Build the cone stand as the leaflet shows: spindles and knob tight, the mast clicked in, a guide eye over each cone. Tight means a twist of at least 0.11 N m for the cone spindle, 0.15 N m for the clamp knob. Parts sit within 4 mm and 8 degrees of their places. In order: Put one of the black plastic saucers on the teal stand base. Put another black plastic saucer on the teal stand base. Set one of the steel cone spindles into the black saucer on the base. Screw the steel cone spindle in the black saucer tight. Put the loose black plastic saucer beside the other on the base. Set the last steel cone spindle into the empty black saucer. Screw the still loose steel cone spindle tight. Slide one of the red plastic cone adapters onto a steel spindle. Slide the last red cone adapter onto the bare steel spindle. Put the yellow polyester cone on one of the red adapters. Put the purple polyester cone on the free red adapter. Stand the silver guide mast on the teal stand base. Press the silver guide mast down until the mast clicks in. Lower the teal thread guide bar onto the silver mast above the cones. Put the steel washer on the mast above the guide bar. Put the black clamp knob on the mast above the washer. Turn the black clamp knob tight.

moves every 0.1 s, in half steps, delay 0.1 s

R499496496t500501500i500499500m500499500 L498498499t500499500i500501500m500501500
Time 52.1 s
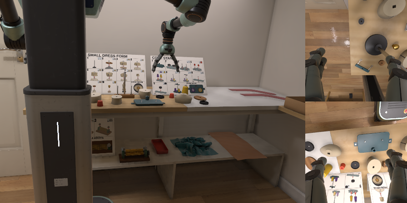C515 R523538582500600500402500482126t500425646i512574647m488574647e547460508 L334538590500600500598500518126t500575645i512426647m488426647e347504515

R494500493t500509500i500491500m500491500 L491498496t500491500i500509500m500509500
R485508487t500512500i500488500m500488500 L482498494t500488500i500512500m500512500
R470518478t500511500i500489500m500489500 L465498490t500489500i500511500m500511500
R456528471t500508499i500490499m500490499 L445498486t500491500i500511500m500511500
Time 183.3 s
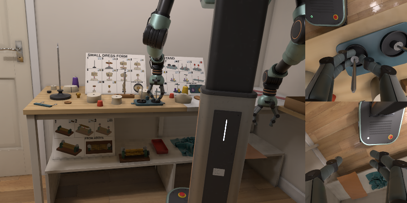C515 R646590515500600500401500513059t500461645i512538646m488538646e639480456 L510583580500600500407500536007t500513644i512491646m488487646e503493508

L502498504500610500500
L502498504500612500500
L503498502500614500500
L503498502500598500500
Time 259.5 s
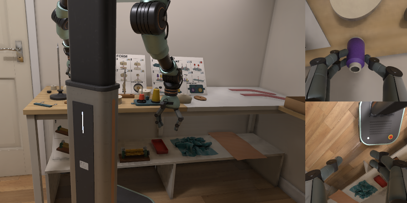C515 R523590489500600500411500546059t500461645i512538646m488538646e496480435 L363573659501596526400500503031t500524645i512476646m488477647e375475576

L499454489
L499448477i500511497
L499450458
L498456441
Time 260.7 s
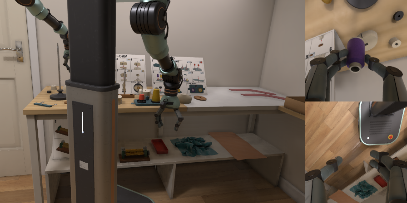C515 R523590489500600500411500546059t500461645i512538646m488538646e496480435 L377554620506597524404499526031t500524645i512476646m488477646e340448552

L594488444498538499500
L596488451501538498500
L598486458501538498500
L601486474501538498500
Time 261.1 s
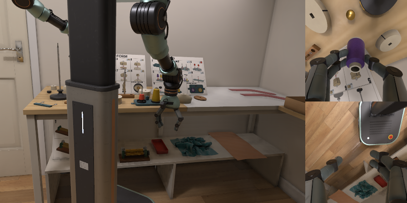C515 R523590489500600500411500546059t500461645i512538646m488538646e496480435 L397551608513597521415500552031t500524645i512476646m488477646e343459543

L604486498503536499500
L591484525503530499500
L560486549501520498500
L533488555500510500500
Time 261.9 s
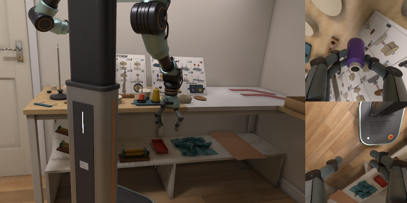C515 R523590489500600500411500546059t500461645i512538646m488538646e496480435 L419547618519597518432500573031t500524645i512476646m488477646e362479544

hold
hold
B498497500
B493490500
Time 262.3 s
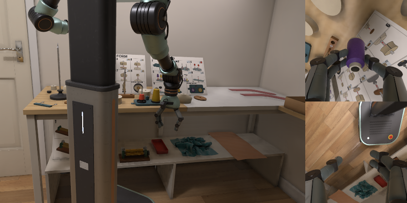C515 R523590489500600500411500546059t500461645i512538646m488538646e496480435 L419547618519596518432500573031t500524645i512476646m488477646e362479543

B485479500
B476468500
B470459500
B466454500
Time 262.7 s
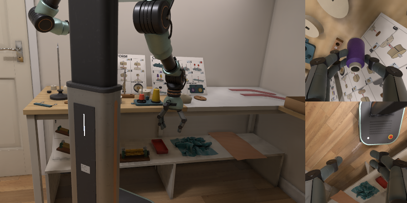C515 R529590478500600499411500546059t500461645i512538646m488538646e504480421 L425548607519597518432500573031t500524645i512476646m488477646e369479529

B463450501
B465452501
B467454500
B471460500
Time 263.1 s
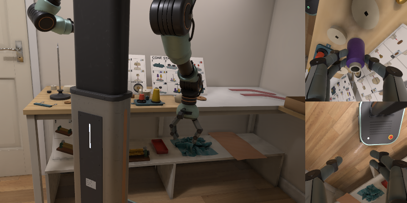C515 R541590453500600500411500546059t500461645i512538646m488538646e515480398 L437547582519596519432499573031t500524645i512476646m488477646e381479506

B476468500
B483477500
B492489500
hold
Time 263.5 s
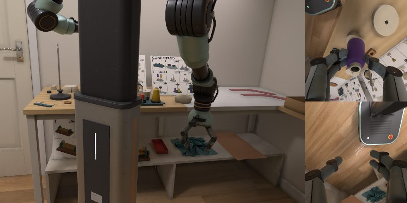C515 R548591439499600501411499546059t500461645i512538646m488538646e521480386 L444546568519596519432499573031t500524645i512476646m488477646e387479494

hold
L498504508
hold
hold
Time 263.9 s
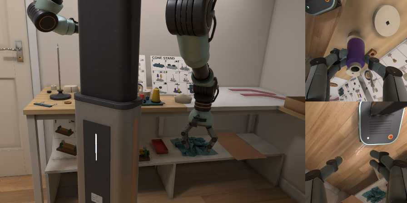C515 R548590440500600500411500546059t500461645i512538646m488538646e521480386 L443547570519597518432500573031t500524645i512476646m488477646e386479494

L506494494
L515496499
L528500505
L547502509
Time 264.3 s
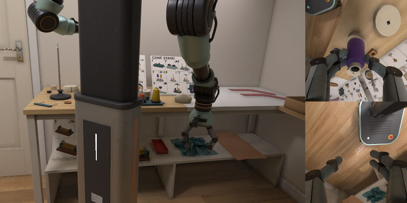C515 R548590439500600500411500546059t500461645i512538646m488538646e521480386 L446547569519596518432499573031t500524645i512476646m488477646e390482494

L568500512
L589498512
L603498515
L606498516
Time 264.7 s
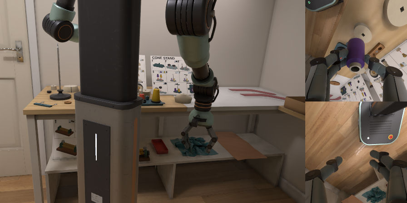C515 R548590440500600500411500546059t500461645i512538646m488538646e521480386 L461547571519596518432500573031t500524645i512476646m488477646e413493493

L604498515
L591498513
L577498510
L554498507
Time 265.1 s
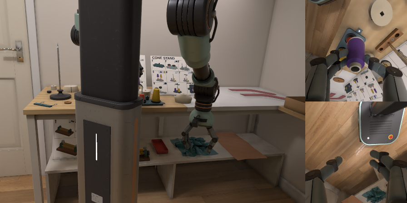C515 R548590440500600500411500546059t500461645i512538646m488538646e521480386 L483547575519597518432500573031t500524645i512476646m488477646e438496494

L532498504
L516498501
L504500499
hold
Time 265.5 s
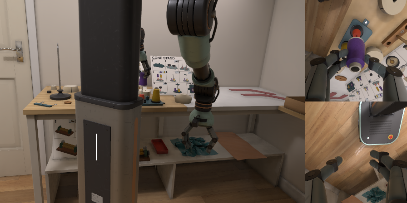C515 R548590440500600500411500546059t500461645i512538646m488538646e521480386 L490547576519597518432499573031t500524645i512476646m488477646e442496495

hold
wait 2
L498498499
L496498501
hold
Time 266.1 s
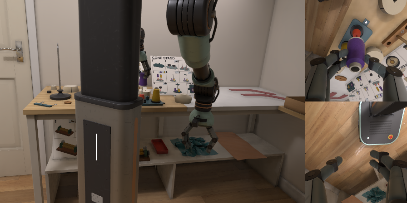C515 R548590440500600500411500546059t500461645i512538646m488538646e521480386 L489548576519597518432499573031t500524645i512476646m488477646e442496495

hold
hold
L499502497
L496506494
L494510492
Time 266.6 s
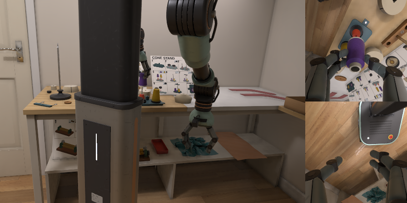C515 R548590440500600500411500546059t500461645i512538646m488538646e521480386 L489548576519597518432500573031t500524645i512476646m488477646e442496494

L494512494
L495510496
L499508497
L502508501
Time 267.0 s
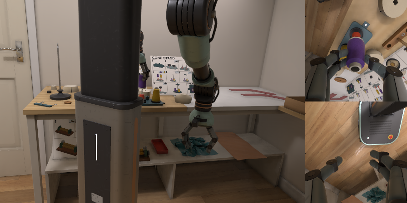C515 R548590440500600500411500546059t500461645i512538646m488538646e521480386 L488551575519596518432500573031t500524645i512476646m488477646e441496494

L502512501
L500520500
L500528500
L498536499
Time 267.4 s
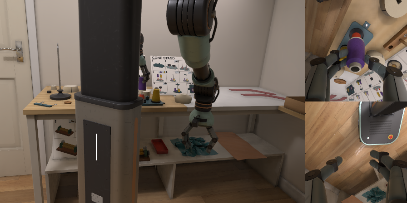C515 R548590440500600500411500546059t500461645i512538646m488538646e521480386 L488556575519597518432500573031t500524645i512476646m488477646e441496494

L498540499
L499542497
L501542498
L501542498
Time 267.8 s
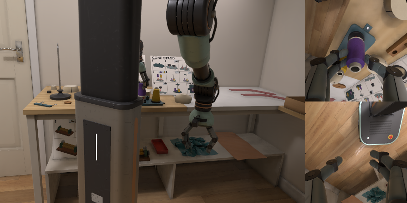C515 R548590440500600500411500546059t500461645i512538646m488538646e521480386 L488565575519597518432500573031t500524645i512476646m488477646e441496495

L498540499
L498526499
L500512500
L501504498
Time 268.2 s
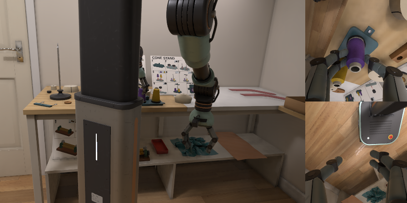C515 R548590440500600500411500546059t500461645i512538646m488538646e521480386 L488572575519597518432500573031t500524645i512476646m488477646e442496496

hold
L499500497
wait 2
Lt500490497i500508498m500508498
Lt500497499i500503499m500503499
Lt500501500i500499500m500499500
Lt500502500i500498500m500498500
Lt500503500i500497500m500496500
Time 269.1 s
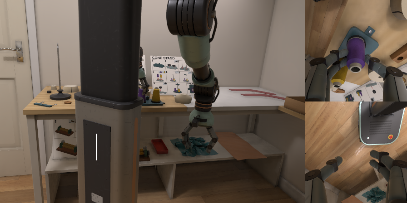C515 R548590440500600500411500546059t500461645i512538646m488538646e521480386 L488572575519596518432500573034t500526645i512475646m488476647e442496496

Lt500504500i500496500m500496500
Lt500506500i500495500m500494500
Lt500504500
hold
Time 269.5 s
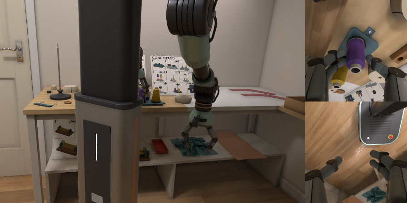C515 R548590440500600500411500546059t500461645i512538646m488538646e521480386 L488572575519597518432500573045t500532645i512470647m488470647e442496496

hold
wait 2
L500494500
L500486500
L499474497
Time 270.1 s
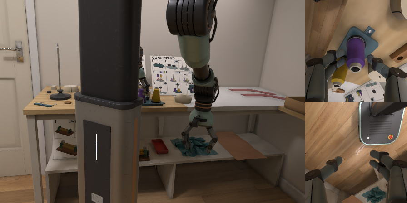C515 R548590440500600500411500546059t500461645i512538646m488538646e521480386 L488571575519596518432499573046t500532645i512469647m488469647e442496496

L499462497
L499438502499500502500
L501420511497498503500
L503424541492496504500
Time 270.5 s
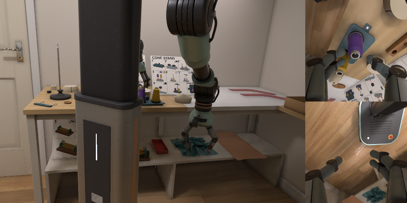C515 R548590439500600500411500546059t500461645i512538646m488538646e521480386 L488558576518597518431499573046t500532645i512469647m488469647e442496495

L505436575489494507500t500496500i500504500m500504500
L500452597489492509500t500495500i500505500m500505500
L488464601489492509500t500495500m500505500
L467466594489492509500t500495500i500505500m500505500
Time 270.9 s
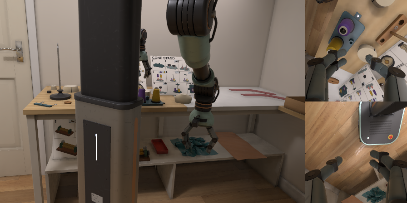C515 R548590440500600500411500546059t500461645i512538646m488538646e521480386 L488547595511599511427501569038t500528645i512473646m488473647e446489517

L443464578491492508500t500495500i500505500m500505500
L421464554493490508500t500497500i500502500m500502500
L407466535493492508500t500493498i500505499m500505499
L410472519491492508500t500498500i500502500m500502500
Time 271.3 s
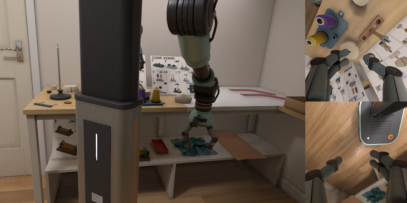C515 R548590440500600500411500546059t500461645i512538646m488538646e521480386 L473540608505600505423501564029t500523645i512477646m488477646e440482531

L422478508491494508500t500494498i500505499m500505499
L446486504496496505500t500502501i500499501m500499501
L466488501499498504500
L484492499
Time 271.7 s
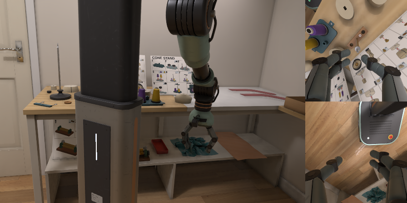C515 R548590440500600500411500546059t500461645i512538646m488538646e521480386 L459537610500600501421500561026t500521645i512479647m488479647e433480534

Li500499500m500499500
hold
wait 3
L501498496
hold
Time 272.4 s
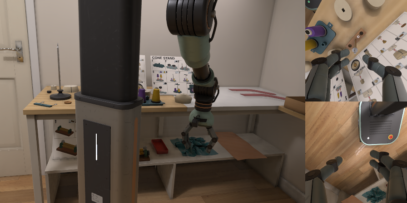C515 R548590440500600500411500546059t500461645i512538646m488538646e521480386 L459537610500600500421500561028t500523645i512478647m488478647e433480534

hold
hold
L499504497498498499500
L499512497
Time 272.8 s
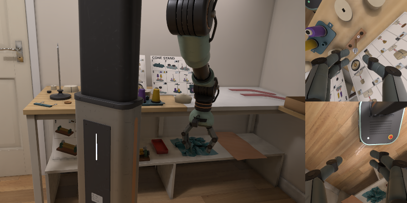C515 R548590440500600500411500546059t500461645i512538646m488538646e521480386 L459537610500600500421500561028t500523645i512478647m488478647e433480534

L501522498
L501528498
L499532497
L498532499
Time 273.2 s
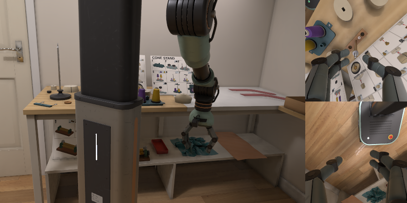C515 R548590440500600500411500546059t500461645i512538646m488538646e521480386 L459544610500600499420501561028t500523645i512478647m488478647e434480534

L498526499
L501516498
L501510498
L501504498500498500500
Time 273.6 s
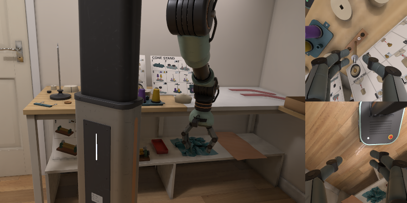C515 R548590440500600500411500546059t500461645i512538646m488538646e521480386 L459549610500600499420501561028t500523645i512478647m488478647e435480535

L501500498
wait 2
Lt500495500i500505500m500505500
hold
Lt500495500i500505500m500505500
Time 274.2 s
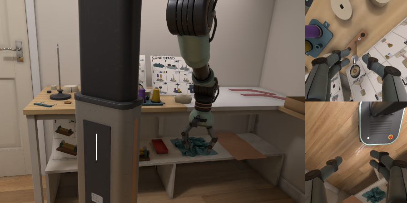C515 R548590440500600500411500546059t500461645i512538646m488538646e521480386 L459549610500600499420501560022t500519645i512481647m488481647e435480535

Lt500495500i500505500m500506500
Lt500495500i500505500m500506500
Lt500495500i500505500m500506500
Lt500495500i500505500m500506500
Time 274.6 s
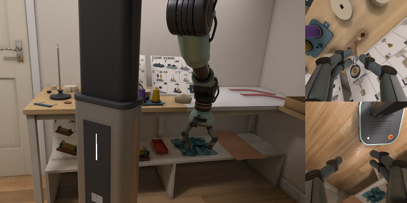C515 R548590440500600500411500546059t500461645i512538646m488538646e521480386 L459549610500600499420501560010t500514646i512486647m488487647e435480535

Lt500495500i500505500m500506500
Lt500500499i500506500m500501500
Lt500495498i500504499m500504498
Lt500490495i500506496m500508496
Lt500487495i500507496m500509496
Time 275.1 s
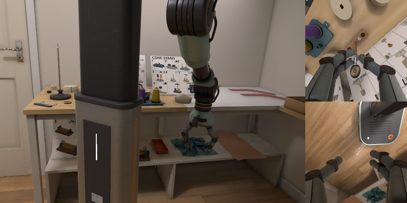C515 R548590440500600500411500546059t500461645i512538646m488538646e521480386 L459549610500600499420501560007t500513646i512489647m488489647e435480535

Lt500490496i500505497m500507497
hold
hold
L499496497i500506497
L499492497
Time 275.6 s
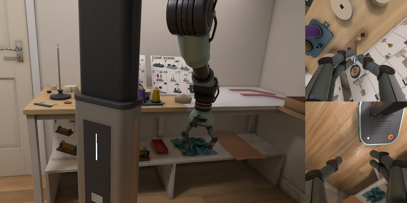C515 R548590440500600500411500546059t500461645i512538646m488538646e521480386 L459549610500600499420501560005t500511645i512489646m488490647e435480535

L501488498
L501484498
L499478497
L499470497
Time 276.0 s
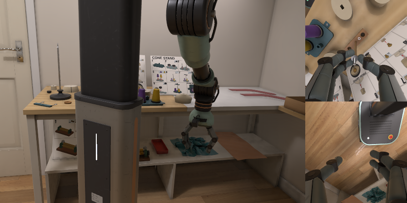C515 R548590440500600500411500546059t500461645i512538646m488538646e521480386 L459547610500600499420501560005t500511645i512489646m488490647e435480534

L501460496t500490496i500507498m500508497
L509454492t500489495i500508497m500509496
L528458478500504500500t500488495i500509497m500510496
L548466463500508500500
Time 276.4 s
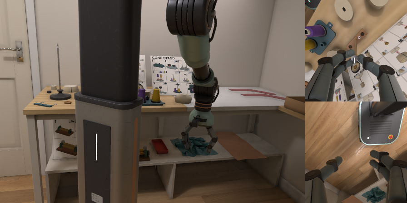C515 R548590440500600500411500546059t500461645i512538646m488538646e521480386 L460538609500600500420500560005t500511645i512489646m488490647e434481533

L559478456500510500500
L566488452498510499500
L572498454498510499500
L572500460500512500500
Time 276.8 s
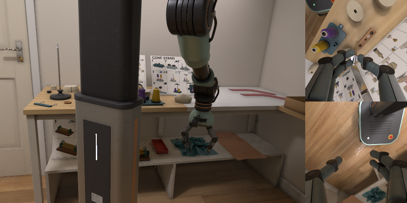C515 R548590440500600500411500546059t500461645i512538646m488538646e521480386 L474535599501600499425501566005t500511645i512489646m488490647e443485527

L573496463500512500500
L569490468500510500500
L565492475500508500500
L552498481498506499500
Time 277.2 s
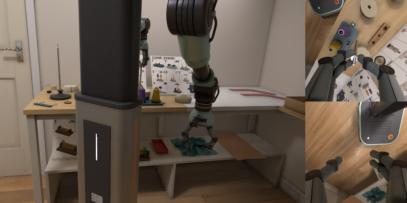C515 R548590440500600500411500546059t500461645i512538646m488538646e521480386 L489534592500600499430501572005t500511645i512489646m488490647e454486522

L538504487
L524506491
L510502495
hold
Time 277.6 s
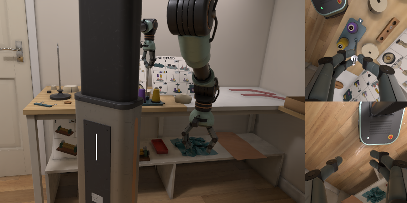C515 R548590440500600500411500546059t500461645i512538646m488538646e521480386 L497535590500600498432502573005t500511645i512489646m488490647e459485521

L499498497
hold
hold
L498502499
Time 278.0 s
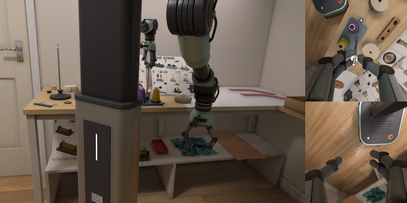C515 R548590440500600500411500546059t500461645i512538646m488538646e521480386 L497535590501600498432502573005t500511645i512489646m488490647e459485521

L498506499501500498500
L496510499501500496500
L496512499501500496500
L496510499501500496500
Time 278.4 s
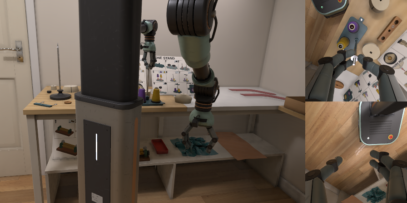C515 R548590440500600500411500546059t500461645i512538646m488538646e521480386 L497537590502600499432503573005t500511645i512489646m488490647e458485521

L498506499
L500504500
hold
L499500497
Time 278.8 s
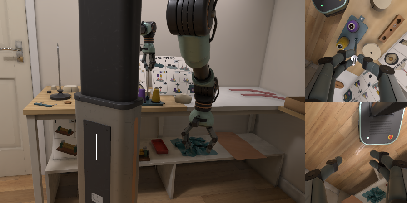C515 R548590440500600500411500546059t500461645i512538646m488538646e521480386 L497539590503600499432503573005t500511645i512489646m488490647e457485521

L499502497
L499504497
L499506497
L499516497
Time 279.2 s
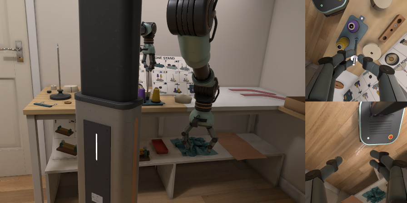C515 R548590440500600500411500546059t500461645i512538646m488538646e521480386 L497540590503600499432503573005t500511645i512489646m488490647e457485521

L499524497
L498520499
L500512500
L501504498
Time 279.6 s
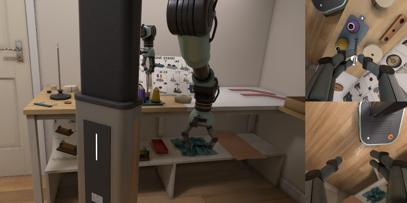C515 R548590440500600500411500546059t500461645i512538646m488538646e521480386 L497545590503600499432503573005t500511645i512489646m488490647e457485521

hold
hold
hold
hold
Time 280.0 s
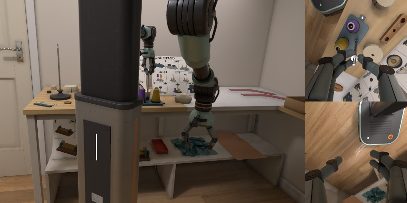C515 R548590440500600500411500546059t500461645i512538646m488538646e521480386 L497545590503600499432503573005t500511645i512489646m488489647e457486521

hold
Lt500494497i500505498m500505498
Lt500501500i500501500m500501500
Lt500502500i500498500m500498500
Lt500502500i500497500m500497500
L498500499t500503500i500496500m500496500
Lt500508500i500491500m500491500
Lt500510500i500489500m500489500
